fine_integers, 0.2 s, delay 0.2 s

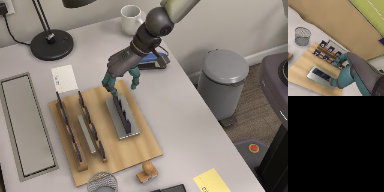R 543 -148 183, 0 1 -100, 100 7 0, 42, tips 15 17 124, 24 73 126, 6 75 125, -10 40 66, -21 39 60. Base. Camera 674 536 1006, -17 -60 -78, -96 27 1
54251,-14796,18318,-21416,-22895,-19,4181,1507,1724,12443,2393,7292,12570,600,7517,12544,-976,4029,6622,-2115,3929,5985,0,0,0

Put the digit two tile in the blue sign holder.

63737,-11379,12283,-20753,-23615,-32,2366,1507,2675,12443,2390,6480,12570,600,6445,12552,-979,4037,6628,-2093,3895,5997,-12,2,1
